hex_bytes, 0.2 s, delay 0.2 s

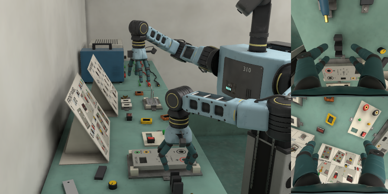R -29 368 1436, 0 100 0, 45 0 -89, 112, tips 19 -66 131, 19 66 131, -19 66 131, -19 -66 131. L 105 517 897, 0 100 0, -100 0 -5, 54, tips 19 35 131, 19 -35 131, -19 -35 131, -19 35 131. Base. Camera 635, 0 31 95, 100 -1 0

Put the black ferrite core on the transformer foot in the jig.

8008008008008008000008008008008008008008008008008008008008037F67FD80080080083D800800800800800800800800800800800800800800800
